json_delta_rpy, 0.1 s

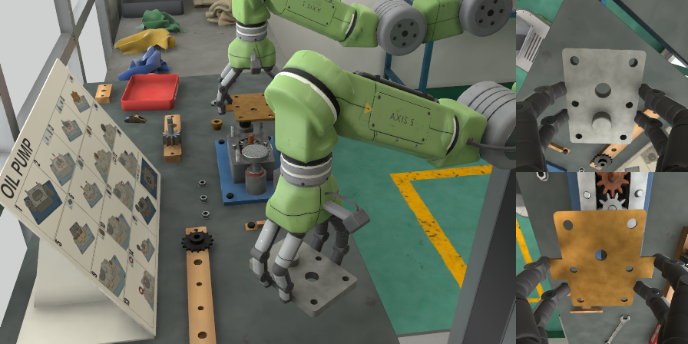R 476 -199 113, 0 -10 -99, 100 1 0, 114, tips 18 -66 146, 18 64 146, -18 47 147, -18 -48 147. L 467 307 108, 0 0 -100, 82 57 0, 78, tips 19 47 147, 18 -46 147, -18 -46 147, -18 47 147. Base. Camera 584 834 606, -10 -84 -54, -99 12 -2

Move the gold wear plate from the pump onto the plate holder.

{"right": {"position": {"x": -4.0, "y": -17.6, "z": -1.0}, "grip": 0.79}, "left": {"grip": 0.50}}
